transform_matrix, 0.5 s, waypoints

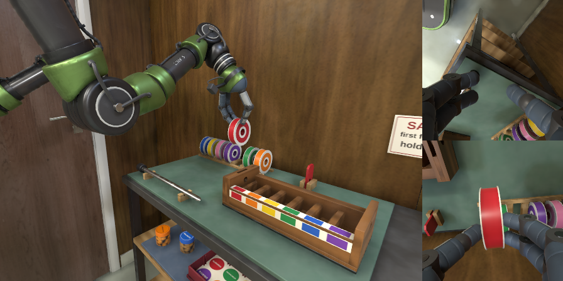R 573 -384 1068, 27 -9 -96, 31 95 0, 19, tips 0 -18 145, 12 18 147, -12 18 147. L 486 31 1043, 14 -24 -96, 97 21 9, 30, tips 0 24 146, 12 -23 147, -12 -23 147. Base. Camera -22 -604 1155, 86 45 -24, 46 -89 1
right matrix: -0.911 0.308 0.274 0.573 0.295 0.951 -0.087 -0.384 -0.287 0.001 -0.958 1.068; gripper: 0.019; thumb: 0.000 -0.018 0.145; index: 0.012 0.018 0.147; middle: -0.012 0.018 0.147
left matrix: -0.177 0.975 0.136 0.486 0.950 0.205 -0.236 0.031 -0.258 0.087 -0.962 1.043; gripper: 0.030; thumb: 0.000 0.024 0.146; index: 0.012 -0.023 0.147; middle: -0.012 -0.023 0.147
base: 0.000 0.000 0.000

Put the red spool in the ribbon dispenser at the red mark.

right matrix: -0.943 0.305 0.132 0.457 0.302 0.952 -0.044 -0.469 -0.139 -0.002 -0.990 1.058; gripper: 0.004; thumb: 0.000 -0.009 0.142; index: 0.012 0.011 0.144; middle: -0.012 0.011 0.144
left matrix: -0.177 0.975 0.137 0.486 0.950 0.205 -0.235 0.031 -0.258 0.088 -0.962 1.043
